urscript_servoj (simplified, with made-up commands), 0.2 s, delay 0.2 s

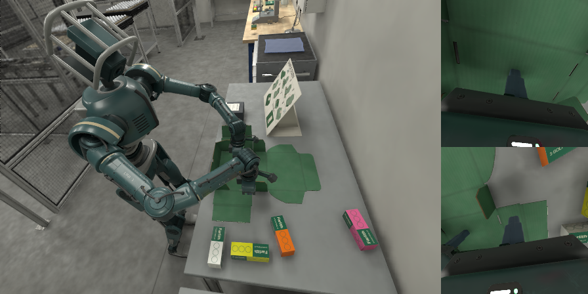R joints 70 34 -70 75 75 -91 38, 553 -204 974, 1 7 -100, -1 -100 -7, 0. L joints 67 15 -83 74 74 -76 57, 498 8 895, 0 -18 -98, -2 -98 17, 0. Torso joints 477. Base. Camera 571 -685 1701, -16 70 -69, 99 11 -11
right: servoj([1.2196, 0.5893, -1.2137, 1.3031, 1.3067, -1.5917, 0.6647])
right: rq_move(255)
left: servoj([1.1687, 0.2627, -1.4555, 1.2999, 1.2895, -1.3255, 0.9975])
left: rq_move(255)
set_torso([0.477])
set_base([0.000, 0.000, 0.0000])

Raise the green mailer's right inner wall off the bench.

right: servoj([1.1220, 0.8528, -1.2382, 1.5112, 1.2976, -1.5430, 0.6251])
left: servoj([1.1516, 0.2535, -1.4639, 1.2733, 1.2844, -1.3067, 0.9833])
set_base([0.000, 0.000, 0.0001])
